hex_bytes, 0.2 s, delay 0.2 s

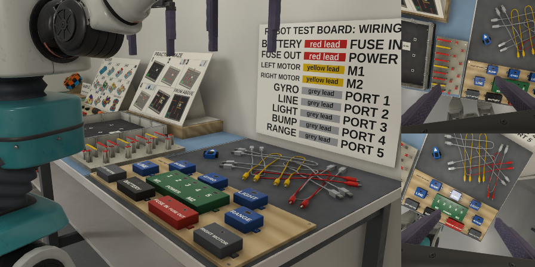R 87 15 811, 0 100 0, 84 0 -55, 128. L -141 33 1074, 0 100 0, 84 0 -54, 128. Base. Camera 364, 0 25 97, 100 0 0

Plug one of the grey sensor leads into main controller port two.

80080680480080080000080080080080080080000080080097F
